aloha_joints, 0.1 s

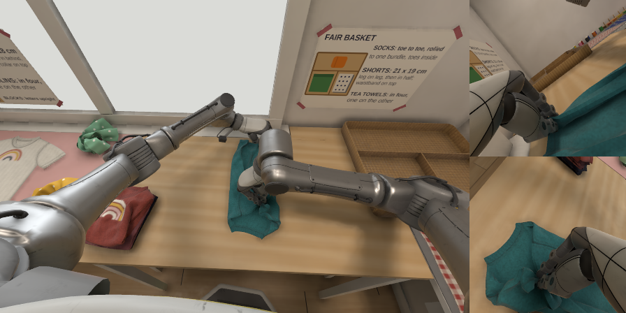R joints 49 31 -69 124 55 -88 9, 437 -22 895, -4 -42 -91, 8 90 -42, 0, tips 17 40 135, 25 52 135, 7 52 136, -11 51 132. L joints 50 21 -43 62 109 -55 -73, 688 -40 874, 2 -49 -87, -3 87 -49, 0, tips 17 -40 135, 26 -54 136, 8 -55 137, -11 -51 132. Torso joints 802. Base. Head 9 52. Camera 131 11 1494, 61 9 -79, 15 -99 0
[0.878, 0.366, -0.752, 1.087, 1.901, -0.961, -1.267, 0.00, 0.017, -0.040, 0.135, 0.026, -0.054, 0.136, 0.008, -0.055, 0.137, -0.011, -0.051, 0.132, 0.850, 0.542, -1.205, 2.157, 0.961, -1.537, 0.153, 0.00, 0.017, 0.040, 0.135, 0.025, 0.052, 0.135, 0.007, 0.052, 0.136, -0.011, 0.051, 0.132, 0.802, 0.000, 0.000, 0.000, 0.150, 0.900]

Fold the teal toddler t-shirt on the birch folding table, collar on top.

[0.881, 0.368, -0.758, 1.087, 1.896, -0.961, -1.259, 0.00, 0.023, -0.085, 0.110, 0.017, -0.028, 0.121, 0.005, -0.038, 0.128, -0.011, -0.052, 0.132, 0.851, 0.540, -1.205, 2.156, 0.961, -1.538, 0.155, 0.00, 0.023, 0.086, 0.109, 0.018, 0.028, 0.122, 0.005, 0.038, 0.127, -0.011, 0.052, 0.131, 0.802, 0.000, 0.000, 0.000, 0.150, 0.900]
